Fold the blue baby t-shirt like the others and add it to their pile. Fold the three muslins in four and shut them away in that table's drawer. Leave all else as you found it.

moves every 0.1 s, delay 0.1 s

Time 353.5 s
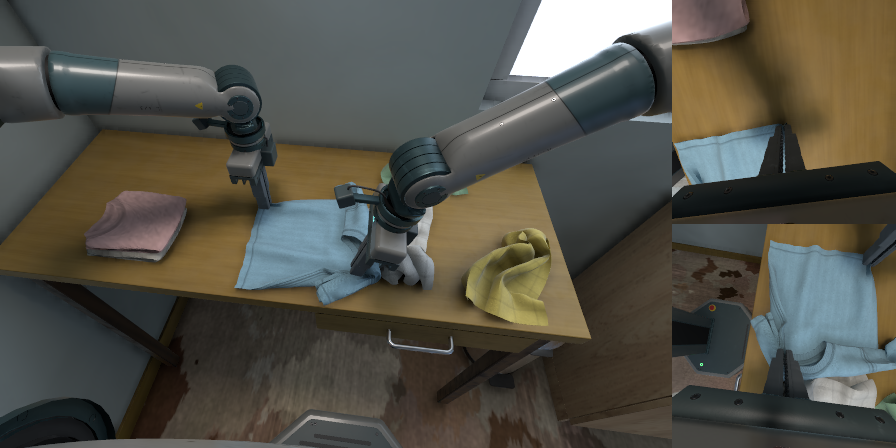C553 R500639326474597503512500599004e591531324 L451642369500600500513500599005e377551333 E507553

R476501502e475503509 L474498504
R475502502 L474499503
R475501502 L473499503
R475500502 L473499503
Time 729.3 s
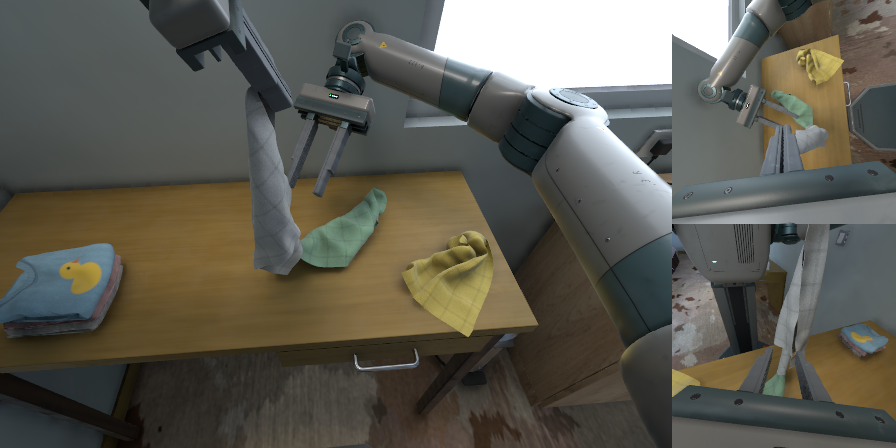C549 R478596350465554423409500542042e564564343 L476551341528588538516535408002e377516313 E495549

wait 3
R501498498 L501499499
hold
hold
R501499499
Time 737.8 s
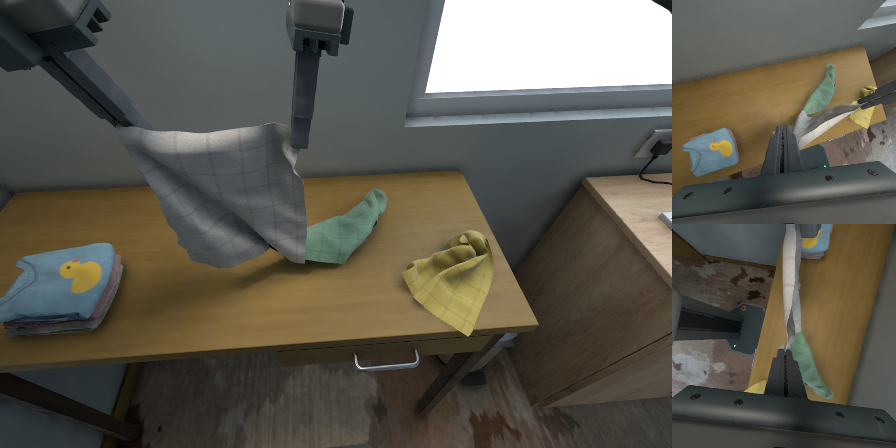C549 R479569345486597482485516597002e570508334 L429563341520595523598481496002e346529288 E495549

R501495499 L499508499498494499500
R502497499
hold
hold
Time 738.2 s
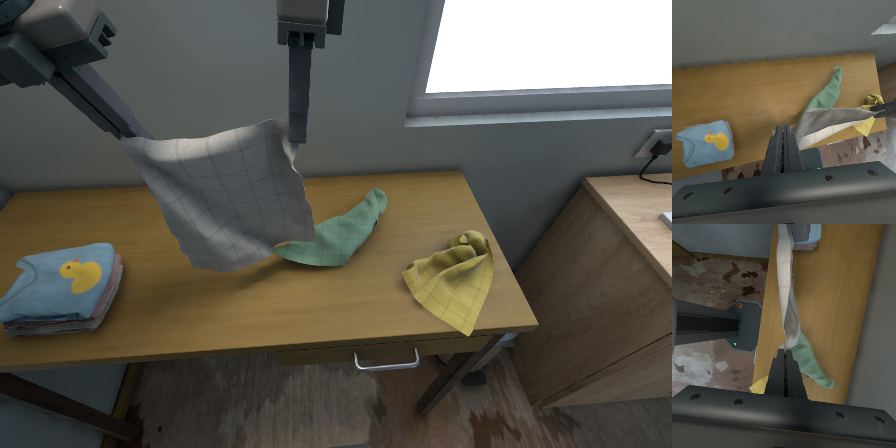C549 R479567345490598485492514599002e568505333 L428567341519596522598479505002e345531288 E495549

hold
hold
L502498499
hold
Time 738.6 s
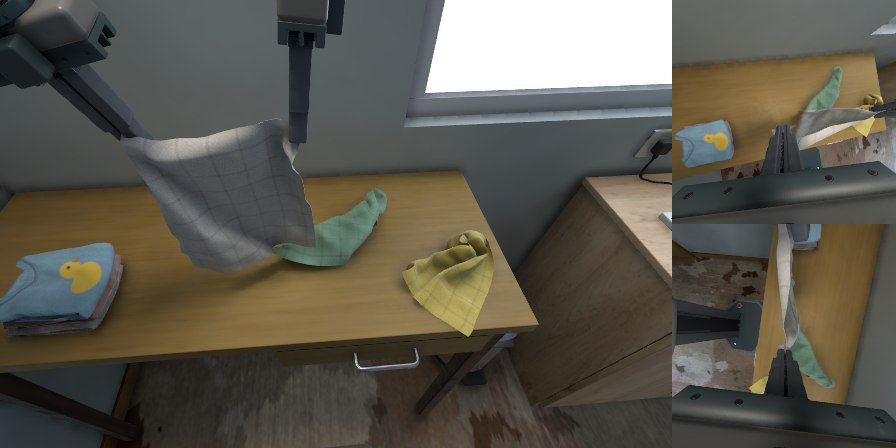C549 R479567345490598485492514599002e568505333 L427567341519596521598479505002e345531288 E495549

L503498499
hold
hold
hold
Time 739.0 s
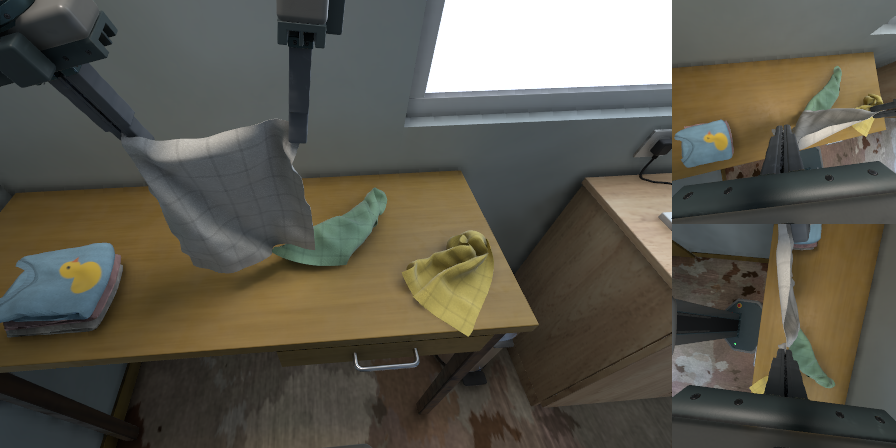C549 R479567345490598485492514599002e568505333 L428567341519596521598479505002e345531288 E495549

hold
hold
hold
hold
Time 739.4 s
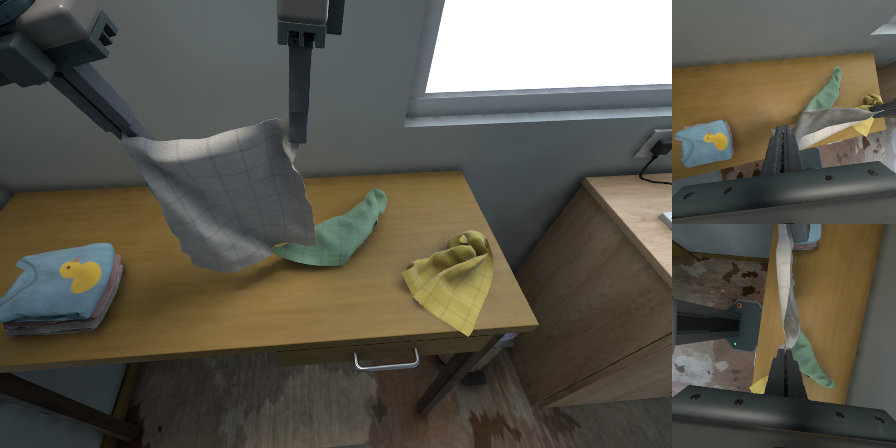C549 R479567345490598485492514599002e568505333 L428567341519596521598479505002e345531288 E495549

hold
hold
hold
hold
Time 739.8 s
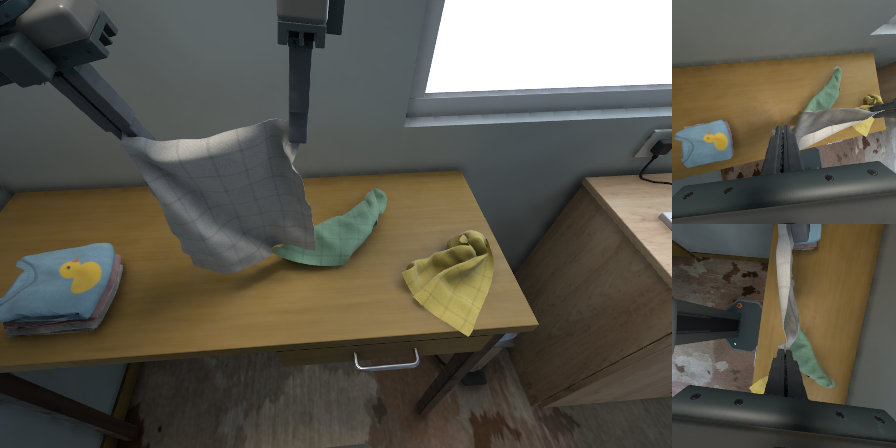C549 R479567345490598485492514599002e568505333 L428567341519596521598479505002e345531288 E495549

hold
hold
hold
hold
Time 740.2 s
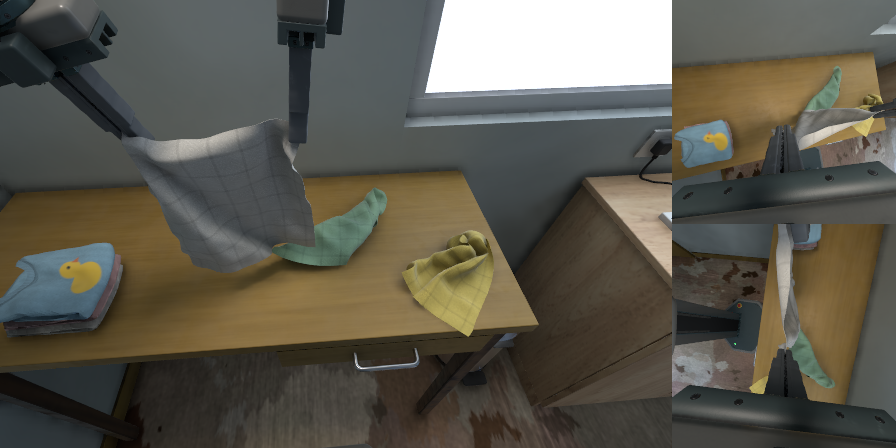C549 R479567345490598485492514599002e568505333 L428567341519596521598479505002e345531288 E495549

hold
hold
R502499499 L502498499 B500501500
R503499499 L504498499 B500502500
R505499499 L505499499 B500504500
